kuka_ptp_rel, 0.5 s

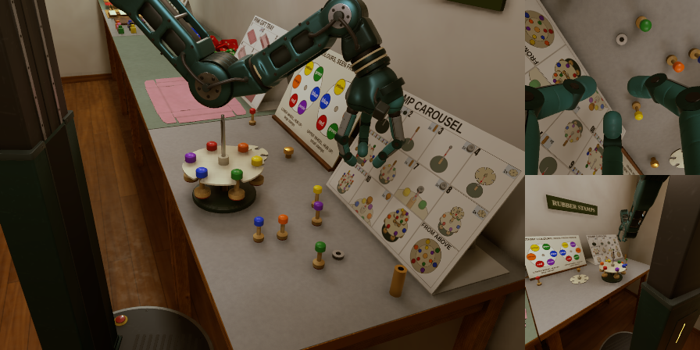R joints 19 37 91 -12 -90 -165, 571 -191 1095, -1 0 -100, -79 61 1, 33, tips 0 -26 152, 21 12 152, -21 12 152. Torso joints 813. Base. Camera 365 -895 1451, 3 87 -49, 100 -2 2

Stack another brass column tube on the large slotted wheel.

PTP_REL {A1 6.31, A2 15.47, A3 -30.79, A4 2.22, A5 15.59, A6 -0.28}
GRIP(33.4)
